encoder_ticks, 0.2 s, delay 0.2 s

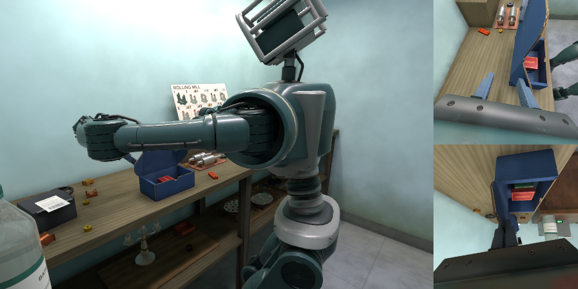R joints 87 52 -95 112 -92 32 -19, 492 -69 156, 36 69 -63, -93 30 -20, 2. L joints 87 34 -92 64 134 -69 -93, 571 105 150, -7 -72 -69, -93 30 -21, 50. Torso joints 412. Base. Camera -123 723 449, 45 -85 -27, -88 -47 0
3034,2644,963,3328,1005,2416,1828,2,3034,2435,999,2776,3570,1259,987,50,412,0,0,2048

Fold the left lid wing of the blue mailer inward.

3032,2642,957,3325,994,2411,1839,0,3054,2463,944,2910,3577,1353,1041,50,415,0,0,2048
